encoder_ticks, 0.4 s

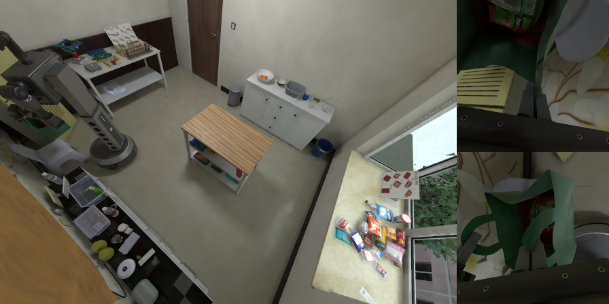R joints 40 28 -67 116 -66 -52 -11, 425 -70 832, 34 37 -87, -33 -82 -47, 2. L joints 0 -8 -19 110 14 -75 -23, 505 82 835, 56 -24 -79, 41 91 2, 2. Torso joints 801. Base. Camera -1332 1347 2180, -15 -54 -83, -99 8 12
2498,2371,1287,3367,1293,1454,1924,2,2047,1960,1833,3302,2202,1199,1791,2,801,0,0,2048

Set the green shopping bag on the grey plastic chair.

2506,2369,1290,3377,1269,1456,1950,0,2050,1968,1822,3312,2213,1190,1794,0,758,0,0,2048
